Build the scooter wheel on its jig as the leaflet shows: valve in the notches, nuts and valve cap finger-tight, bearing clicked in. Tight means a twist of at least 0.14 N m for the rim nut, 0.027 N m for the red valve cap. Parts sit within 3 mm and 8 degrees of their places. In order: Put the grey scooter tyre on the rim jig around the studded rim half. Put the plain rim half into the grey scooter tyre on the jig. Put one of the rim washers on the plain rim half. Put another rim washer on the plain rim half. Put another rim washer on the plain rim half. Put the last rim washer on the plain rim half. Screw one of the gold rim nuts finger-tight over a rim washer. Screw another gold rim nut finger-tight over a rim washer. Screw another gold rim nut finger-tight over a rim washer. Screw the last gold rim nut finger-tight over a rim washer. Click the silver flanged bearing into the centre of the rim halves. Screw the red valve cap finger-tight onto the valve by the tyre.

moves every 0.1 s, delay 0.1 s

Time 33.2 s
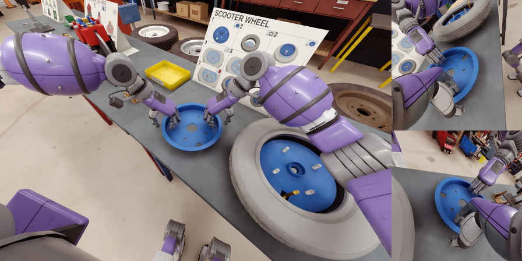C555 R524597327517598501402517496033t515522624i521571625m504571625r487571621e579559272 L472597325482598499402482496034t515478624i521429625m504429625r488428621e395524294 E519555

Rt500511500i500489500m500489500r500489500 Lt500488500i500512500m500512500r500511500
Rt500502500i500499500m500499500r500495500 Lt500495499i500503499m500502499r500506500
Rt501514496i500493498m500497499r500497499 Lt502483495i500509497m500505498r500502499
Rt503527490i500486495m500492497r501495498 Lt503472488i499515494m500508496r500505498
Rt504535483i499479492m500488495r501494498 Lt504466483i499519492m500511496
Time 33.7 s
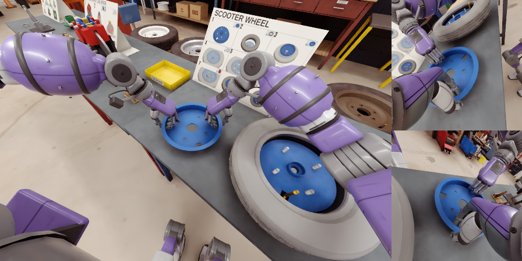C555 R524597327517598501402517496011t516535623i521560624m504561625r487563622e579559272 L472597325482598499402482496009t515465624i521441624m504439624r488437622e395524294 E519555

Lt504467483
Rt504532483m501490496 Lt505467483i499518492r501506498
Ri501483493
Lt505468484i500517493r501505498
Rt503531484 Lt505470485i501516494r500504499
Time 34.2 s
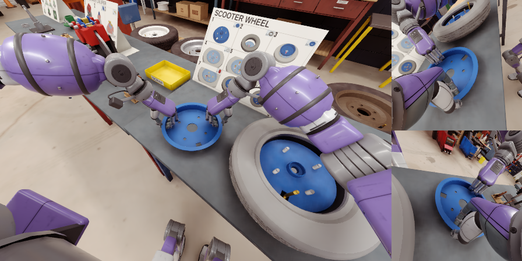C555 R524597327517599501401517496007t516537623i521558624m504559624r488562621e579559272 L472597325483599499401483497007t514463623i518442624m503441624r488438621e395524293 E519555

Rt502530485i499484493m500491496 Lt505472486i501515494m501508497
Rt502528487i498485494m500492497 Lt505473488i500514495m501507497
Rt502526488i498486495r500495499 Lt504475489i500513495
Rt501525488i499487495m500493497 L500499500t504476489
Rt501524489 Lt504477490i500512496m501506498
R500499500t501523490i500488495m500493497 L500499500r500504499
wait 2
R500491499i499489496 L500491500t503478491
R500481499 L500481500
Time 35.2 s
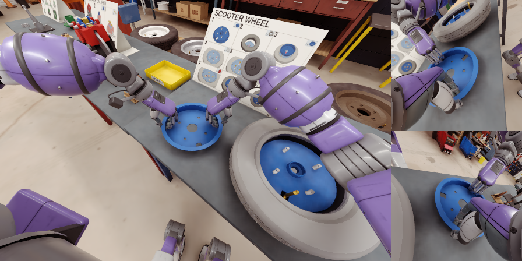C555 R524597327517599501401517496008t516536623i521558624m504559625r488562622e579559272 L472597325483599499402483497008t515464623i521441625m504440625r487437622e395524293 E519555

R500470500t502525489i499488495r500495498 L500470500t503479491
R500463500 L500463499i500511496
R500458500 L500458500
R501456499499501499500 L501457500500500501500e501487499
R508458493499504499500t502526488i500487495 L508459499500503501500e505484504
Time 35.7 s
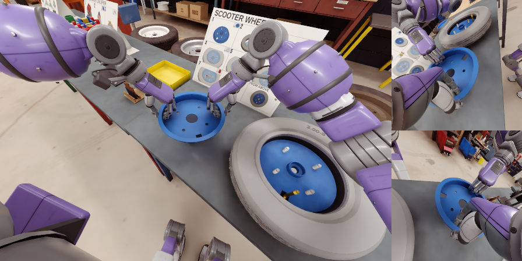C555 R524581327517599501401517496008t516536623i520558624m504559625r487562622e580552275 L472580325483599499402483497008t515464623i521442625m505441625r487438622e393521291 E519555

R516465484500508499500 L517465497500507501500e513484512
R527480474500512500500t502527488 L528479494499512501500t503477490i499512495e521486520
R534492466500516500500 L537492493499516500500e528486525
R537498462499518499500 L542499492500517500500
R538499460499519499500e542504457 L545500491500518501500
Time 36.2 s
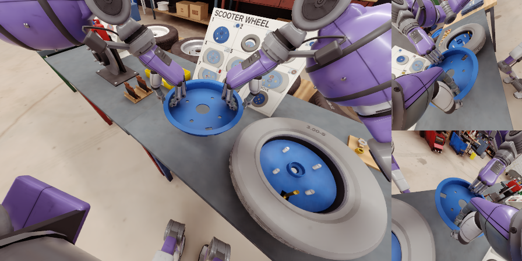C555 R534566316517599498402517513007t516536623i520558624m504559624r487562622e592548268 L483566323483599502402483514008t515464623i521442624m505441624r487438621e401513298 E519555

R537500460499519500500 L546499491500518501500t504476490
R536500460499520500500 L548500491501518501500
R535500460499520499500 L549500490501518500500e549495522
R532500462499518499500 L547499490500518500500e549496518
R522500474499513500500 L532499492500512500500e535498511
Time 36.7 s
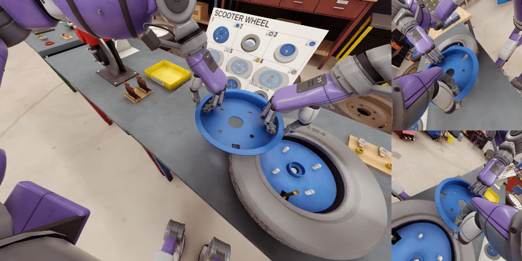C555 R554566294515599492413517546007t516536623i520558624m504559624r487562622e612549241 L509566319484598508413482546008t515465624i521442624m505441624r487438621e425510312 E519555

R510500488 L515500496500505500500e516498504
R502500497499502499500t502526488 L504500500
hold
hold
R500499500
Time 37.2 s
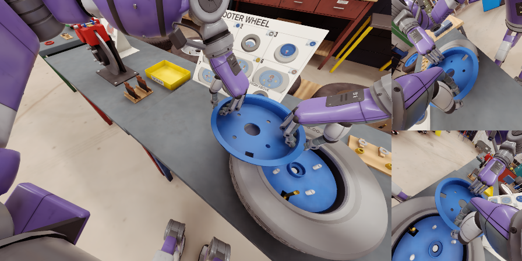C555 R560566287514598490419518556007t516536623i520558624m504559624r487562622e617547231 L518566317486599509419483557008t515464624i521442624m505441624r487438621e435509315 E519555

B500500499
B500500491
L500499500501500501500 B500500475
B500500458
B500500445
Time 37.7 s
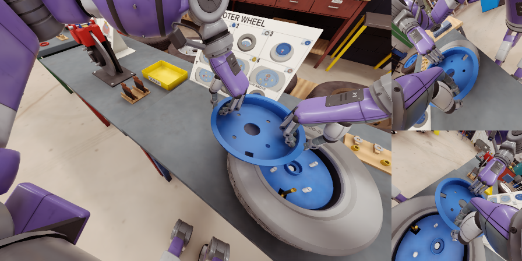C555 R560566287514598490419518556007t516536623i520558624m504559624r487562621e617547231 L518566317486599509419483557008t515464624i521442624m505441624r487438621e435509315 E519555

B500500437
B500500434
B500500437
B500500447
B500500458
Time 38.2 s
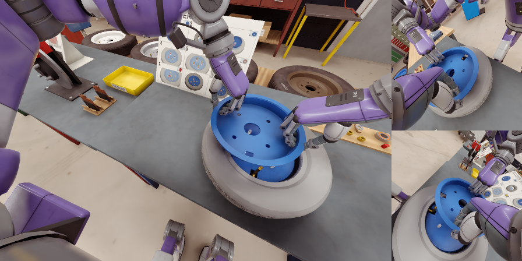C555 R560566287514598490419517556007t516536623i520558624m504559624r487562622e617547231 L518566317485598510419483557008t516464624i521442624m505441624r487438621e435509316 E519555

B500500475
R500499500500501499500
hold
hold
R500500500
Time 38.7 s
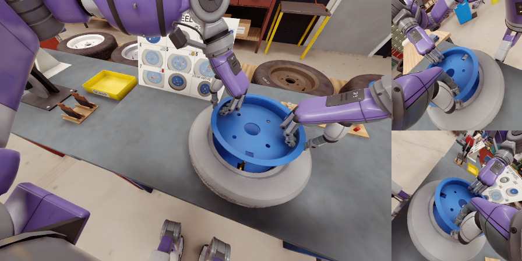C555 R560566287514598490419517556007t515536623i520558624m504559625r487562622e617547231 L518566317485598510419483557008t516464623i521442624m505441624r487438621e435509315 E519555

R500500500
hold
hold
R500505499 L501504499
R500511498500501500500 L501510499501501501500
R501518498 L501517499
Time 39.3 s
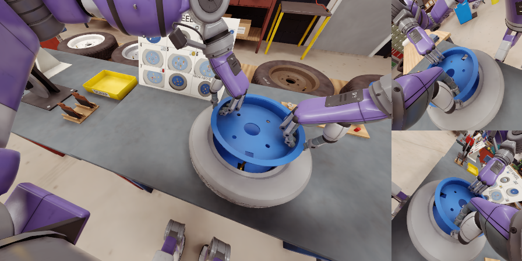C555 R560566287515598490419517556008t515536623i520558624m504559624r487562622e617548230 L518567317486598510419483557008t516464624i521442624m505441624r487438621e436509316 E519555

R501520499 L501520500
R500515500 L500515500
R500507500500501499500 L500507500
hold
hold
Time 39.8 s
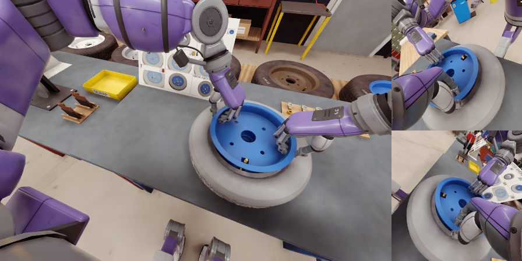C555 R561574287514599491420517557007t515536623i520558624m504559625r487562622e617550226 L518574317485598510420482558008t516464623i521442624m505441624r487438621e436513317 E519555

hold
hold
hold
R500500500
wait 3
R500501500 L500501500
R500503500 L500503500
R500505500 L500505500
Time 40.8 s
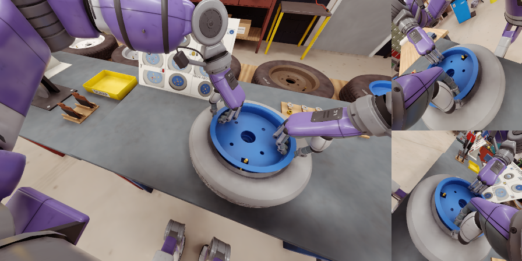C555 R561575287514599491420517557008t515536623i520558624m504559625r487562622e617551226 L518575317485598510420482557008t516464623i521442624m505441624r487438621e436514317 E519555

R500505500 L500505500
R501504499 L499504500
R502504498 L498504501
R503505498 L497505502e499501500
R504505498499501499500 L496505503i499513495m500507497r501504499e498501500
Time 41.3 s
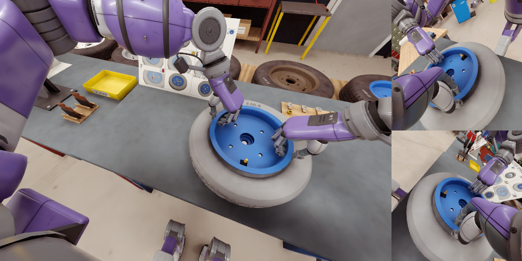C555 R561578287514599491420517557007t515537623i520558624m504560625r487563622e617552225 L518578317486598510420482558008t516463623i521441624m505440625r487437622e436515317 E519555

Le497500499
R503501498t501526488i500485494m501491497 Li499515494m500509496
hold
Li499516494r500506498
hold
hold
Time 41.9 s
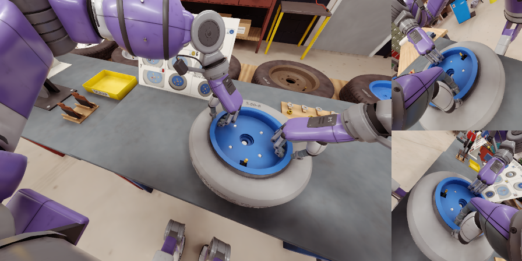C555 R561579286514599491420517557008t515538623i520560624m504561625r487564622e617552224 L518579317486598510420483558008t516462623i522440625m504439625r488437622e436515317 E519555

R503501497497500496500t501513495i500492497m500495498r500497499 L495502503502500504500t502488496i499508497m500505498r500503499
R504501496495500493500t500499500i500499500m500499500r500499500 L493502504504500507500t500499500i499500500m500500501r501500500
R505501496494501493500i500500499m500501500r500501500 L493502505505499507500t500501500i500499500m500499500r500499500
R505501497495501493500t500497500i500499499 L493502505505499507500t500503500m500501499r500500499
R505502497495501493500t500496501i500498499m500499499r500499499 L494503504505499507500t500505500i501502499m500502498r500501499e506489499
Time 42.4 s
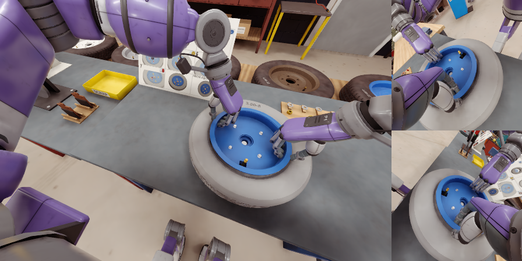C555 R562579286520597486421525556012t515539622i520565625m504567627r487569623e616552227 L517579318480597515422475557012t516460622i521433626m504433627r488431623e438514317 E519555

R504502497495501493500t500494501i500498499m500498498r500499499 L494503504505499507500t500507501i500503499m500503498r500502499
R505501496495501494500t500484502i500503499m500503498r501503498 L494503504504499506500t500517502i500498498m500498498r500498499
R505501496496500494500t500473502i501510499m500508497r501506498 L493502504504499506500t500528503i499492498m500492498r500494498
R505502496497500496500t500463502i501516499m501513497r501509498 L493503505t499539503i499485499m500487498r500489498
R505503496t500458501i501518499m501515498r501513499 L493504505t499545501i499483499m501484498r500489498
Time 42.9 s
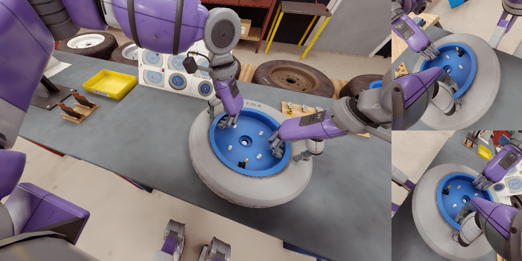C555 R563578285530593479424537554032t515528622i520576625m504576625r488578621e615551233 L516578319470593521425463554031t516470622i521424625m504424625r488422622e442509317 E519555

R504503498t500484500i501511500m500512499r500513499 L496502503t499517500i500486499m501487498r500488498
R503502498t500502501i500501501m500503501 L497501501t500498500i500498500m500496500
R502501498t500510502i500495501m499497502r499499500 L498501501t500489501i500504501m500503501r500497500
R502501498t500507501r500494501 L498502502i500506501m499506502r500504502
R502501499r500494501 L498502502r500506502
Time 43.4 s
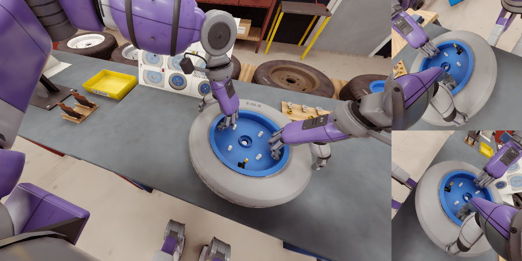C555 R565580283530593478424537554064t515507625i521586626m504586625r487590621e615551231 L514580320469593521425463554065t515493624i521413625m504413624r488409620e441509317 E519555

R503501498m500498500r500496501 L497501502i500503500r500505501
Ri500498500m500497500 Li500504500m500503500r500504500
R503501498i500497500r500495500 L497502503500500501500m500504500r500505500
Ri500496500m500496500r500494500 Li501505501m500505500r500506500
Rm500495500r500493500 Lr500507500
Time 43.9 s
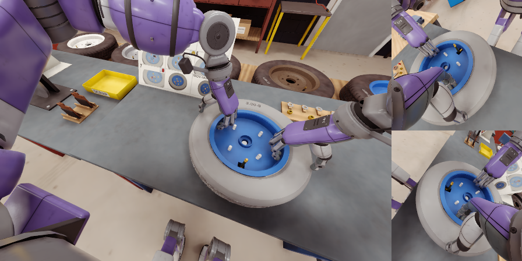C555 R565580283530593479424536554063t515509625i521587625m504587626r487589621e616551230 L514580320470593521425463555063t515491624i521413625m504413625r488411621e441510317 E519555

Ri500495500 Li500506501m500506500
Rm500494499r500492500 Lr500508500
R502502499i500495500 L497502502i500507500m500506500
R497501502i500494500m501494499r500491500 L502501499m500506499r500508500
R493500506m501494500r500491500 L507500495i500507499m500506499r500508500
R491498507m500496500 L508499494m500505499r500507500
R492495506i500501500m500501500 L508495494i500500499m500500501r500503500
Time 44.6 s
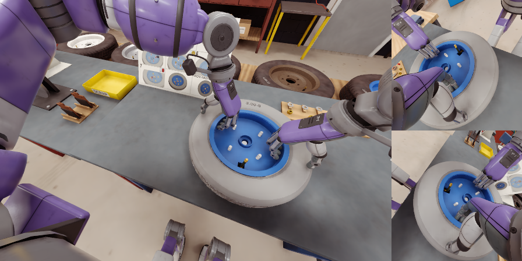C555 R563580285530593478424537554057t515509625i521581625m505581625r487580622e615551233 L516580319469593521425463555056t515491624i521420625m504419625r488419622e442510317 E519555

R495487503i500503500m500503500r500504500 L505486497i500496500m500497500r500497500
R498477501m500504500r500506500 L502476499m500496500r500495500e501487497
R500466500i500502500e502477510 L500466500i500497500m500497500r500495500e498481495
R500459500e504468510 L500459500i500498500e498480494
R500459500e504465509 L500459500e499482494
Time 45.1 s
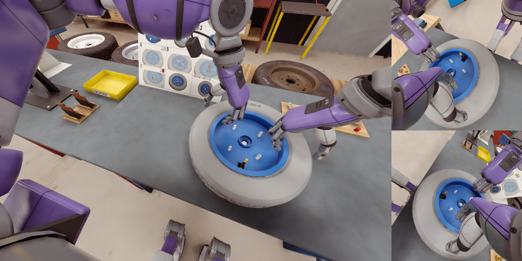C555 R562568286531593478425537554060t515509625i521584625m504584625r487584622e614547239 L517568318469593522425463554059t515491624i521416625m504416625r488416622e444505316 E519555

R500466500e502472507 L500466500
R500477500e501481504 L501478500
R500489500e501489501 L501489500
hold
R500499500
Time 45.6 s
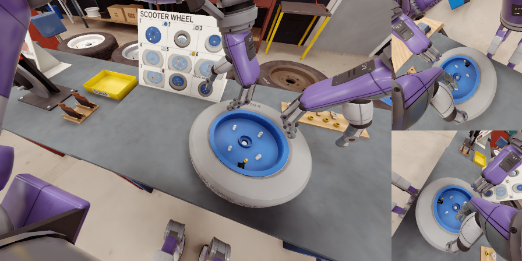C555 R562555286531593478425537554060t515509625i521584625m504584625r487585621e615534242 L517555318469593521425463554060t515491624i521416625m504416625r488415622e443498314 E519555

hold
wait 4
L499501501
hold
hold
hold
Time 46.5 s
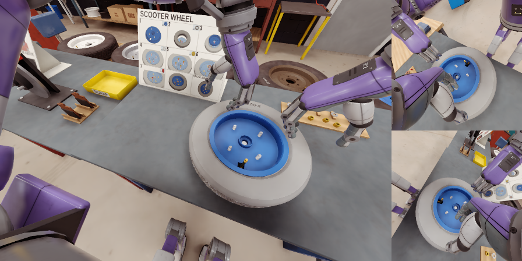C555 R562555286530593478425537554060t515509625i521584625m504584625r487585621e615534242 L517555318469593521425462554060t515491624i521416625m504416625r488415622e443498314 E519555

B500499500
B501494500
B502488500
B503481500
B504475500
B505471500
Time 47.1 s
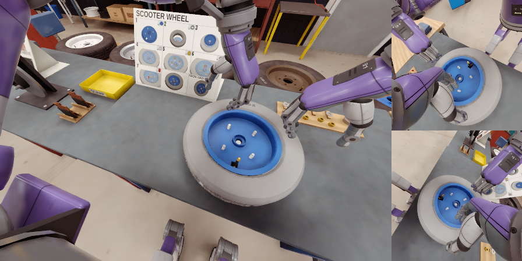C555 R562555286531593478425538554060t515509625i521584625m504585625r487585621e614534242 L517555318469593521425463554060t515491624i521416625m504416625r488415622e442499314 E519555

B506468500
L501500500 B506466500
B506466500
R500500500 B506467500
B506468499
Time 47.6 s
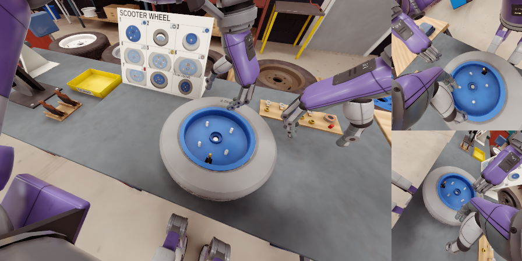C555 R562555286530593478425537554060t515509625i521584625m504584625r487585621e613534242 L517555318469593521425462554060t515491624i521416625m504416625r488415622e442498314 E519555

B505471499
B504475500
B504480500
B503486500
B501493500
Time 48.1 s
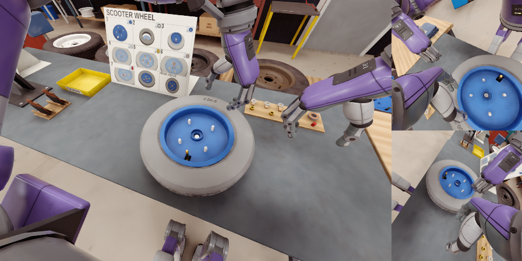C555 R562555286530593478425537554060t515509625i521584625m504584625r487585621e614534242 L517555318469593521425462554060t515491624i521416625m504416625r488415622e442498314 E519555

hold
hold
hold
hold
hold
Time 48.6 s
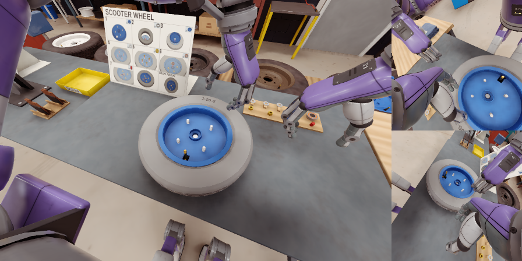C555 R562555286531593478425537554060t515509625i521584625m504585625r487585621e615534242 L517555318469593521425462554060t515491624i521416625m504416625r488415622e444498314 E519555

hold
hold
Ri500502500m500499500
Rt500495501i499507501m500489497r500494499
Rt500487500i497514500m500468479r501473489
Rt500482499i495515499m501462461r502457465
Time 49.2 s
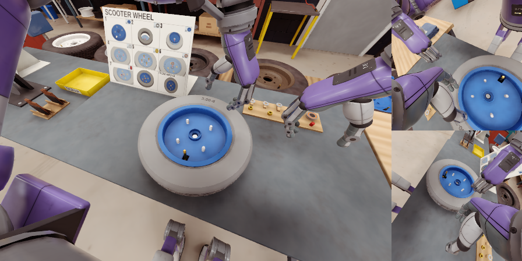C555 R562555286531593478425537554062t515506625i520589626m504578623r487581621e615534242 L517555318469593521425462554060t515491624i521416625m504416625r488415622e443498314 E519555

Rt500484498i495514498m502474457r502464450
Rm502490471r502484458
Rm501499489
Rm500499496
Rm500500498r500500498
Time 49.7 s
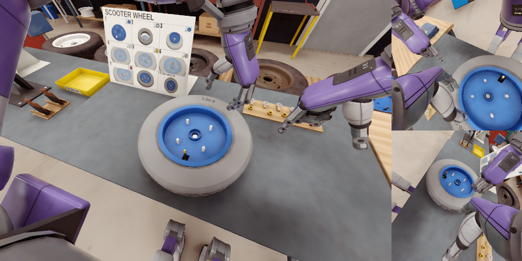C555 R562555286530593478425537554071t515488623i515605624m506544576r490540567e615534242 L517555318469593521425462554060t515491624i521416625m504416625r488415622e443498314 E519555

hold
hold
R501508520502506502500t500501501i500494502 L484499501499493498500
R503516540504512505500t500507502i500487502 L467499502497487495500
R502519547504514505500t500512502i500484498 L460499503497485494500
R503519548505514505500t500514501i500488496 L460499503497484495500e451508485
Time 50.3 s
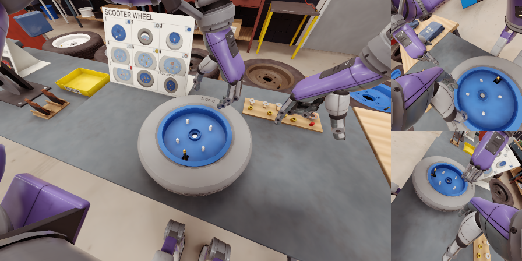C555 R562560297524595478430532563063t515491624i515595626m506544575r490540566e614536244 L508555318471595515417468545060t515491624i521415625m504416625r488415622e434500312 E519555

R504519547506514505500i500491489 L461499503497484495500e452508481
R504519547507514504500i501489485 L461499502498484494500e453509477
R503520548507514504500t500502497i501490487 L460499502498484494500e454515475
R502519548507514504500t500505492i501490493 L461498502499484494500e457525475
R503519547507515503500t500511484i501491498 L461499502499484495500e460524472
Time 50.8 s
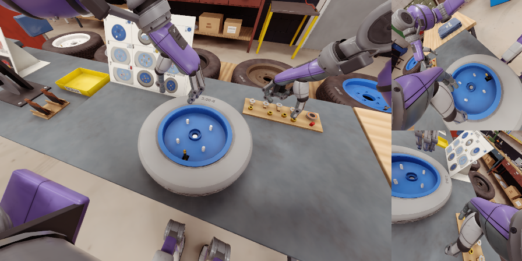C555 R563570323510598483446520582040t515505624i516576608m506544575r490540566e609542251 L487555319479598504404479519060t515491624i521415625m504416625r488415622e408506302 E519555

R503519547507515503500t501510484i501495500 L460499502499484495500
R503520547508514503500t501510489i501496500 L460499502500484494500
R503520547508514502500t501509496i500498500 L460499502500485494500
R502520547508514502500t500506499 L460499502500484494500
R502521544508513501500t500504499i501494498m500500498r500500499 L460499502501484494500
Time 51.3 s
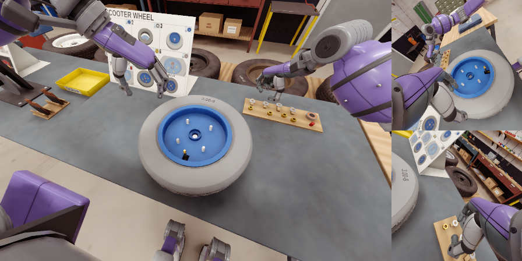C555 R565581348501600493469507595020t517521607i517568608m506544575r490540566e600548261 L466554320491600499401491489060t515491624i521415625m504416625r488415622e388519284 E519555

R502527531506510500500t500498500i500500499m500499500r500500501 L461499501501484495500
R501530518504506500500t501503500i500501500r500500501e490510505 L463499501501485495500
R500523508t500506498i500497499m500500499r500500499 L474499500501490497500
R500510503t500502500i500501501m500501500r500500499 L488499500501496499500
Rt500502499i500499500 L496500501
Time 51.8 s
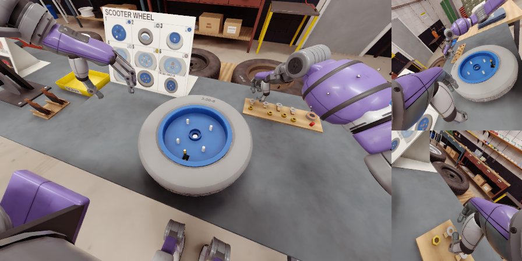C555 R565593360500600499481501598013t517526606i518565607m506543573r490540566e592552266 L449554320500600500406500466060t515491624i521415625m504416625r488415622e379530264 E519555

R501501500t500499501i499503501m500500501r500500501 L499500501500499500500
L500500500
R500500500
R500501500
R499506500500501500500
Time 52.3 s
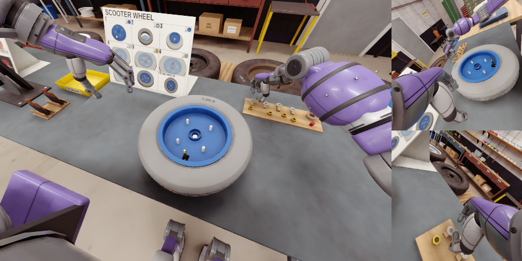C555 R565594361500600500481500598015t517526606i517568608m506544574r490540566e592553266 L448554321500600500407500464060t515491624i521415625m504416625r488415622e378530263 E519555

R499512500
R499513501
R500512501
R500509500
R500506499
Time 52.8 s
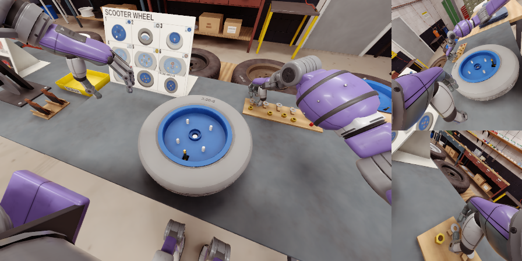C555 R565599361500600500482500598015t517526606i517568608m506544574r490540566e591555266 L448554321500600500407500464060t515491624i521415625m504416625r488415622e378530263 E519555

R500503500
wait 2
Rt501503500i500498500
Rt501505500i501496500
Ri501495500
Ri500496501
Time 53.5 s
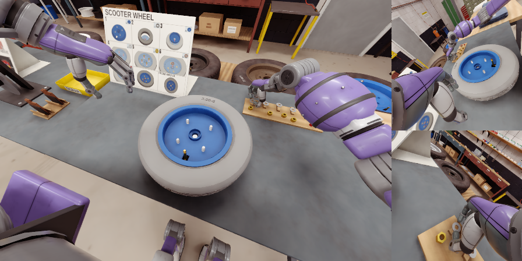C555 R565600361500600500482500598012t517528606i517566607m506543574r490540566e591556265 L448554321500600500407500464060t515491624i521415625m504416625r488415622e378530263 E519555

hold
Rt500499499i500499499r500500499
R500500500t500501498i501497498m500500497r500500497
R500496500
R500488500t500504499i500497499m500500497r500500497
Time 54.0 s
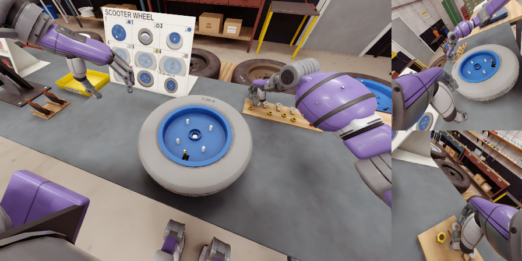C555 R565600361500600500482500598009t518529606i518563607m506543573r490540565e591556265 L448554321500600500407500464060t515491624i521415625m504416625r488415622e378530263 E519555

R500477500i500497499m500500497r500500497
R497470497i500496499m500500497
R487468489500496500500m500500497r500500497
R478469480500493500500m500500497r500501497
R470472473500491500500t500502499r500501498e511492494
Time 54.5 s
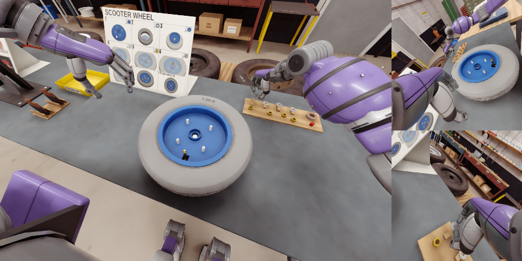C555 R562588359500600500480500598008t517530606i518563608m506544568r490540561e593552266 L448554321500600500407500464060t515491624i521415625m504416625r488415622e378530263 E519555

R466474470500490500500m500501498r500501499
R465475469499489501500t500503498
R465476469499489501500r500501499
R464478468499489500500m500500499
R463481467499489500500
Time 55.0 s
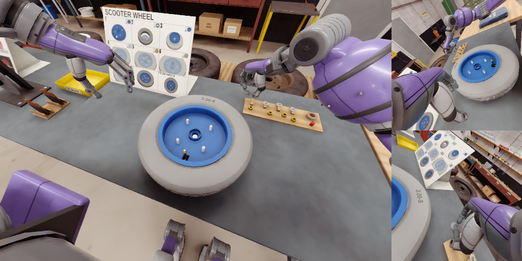C555 R545574343500600501463499593008t517530607i518563608m506544565r490542558e597549263 L448554321500600500407500464060t515491624i521415625m504416625r488415622e378530263 E519555

R462487467499489500500
R461495467499489501500e496499504
R460499466499488501500
R462502466500488500500
R468512471500490500500
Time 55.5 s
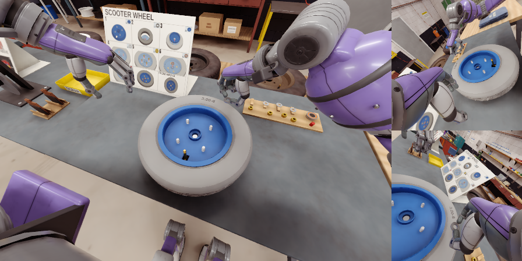C555 R525568325500600500444500583008t517530607i518563608m506544565r490542558e595548265 L448554321500600500407500464060t515491624i521415625m504416625r488415622e378530263 E519555

R477523480499493500500
R488532490
R496535497t500501499i501497499m500500501r500500501
R500525499m500500502
R500512500r500499502
